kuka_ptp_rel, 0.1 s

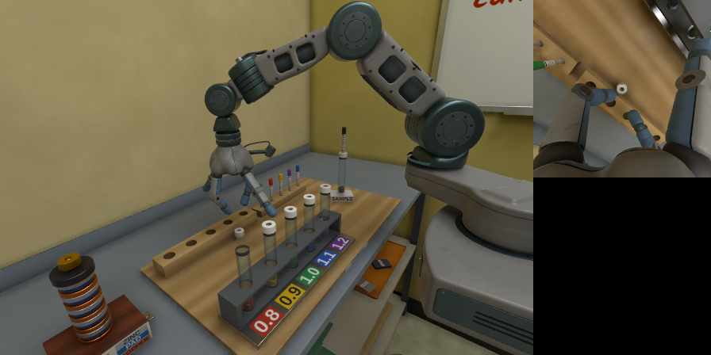R joints 33 -64 39 81 0 61 -55, 591 148 115, -1 0 -100, 6 100 0, 35, tips 0 -27 157, 124 0 138, 0 27 157, -124 0 138. Torso joints 591. Base. Camera 131 575 424, 59 -72 -36, -78 -62 -6

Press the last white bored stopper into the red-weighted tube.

PTP_REL {A1 -0.04, A2 0.13, A3 0.58, A4 0.08, A5 0.01, A6 -0.65, A7 -0.11}
GRIP(35.7)
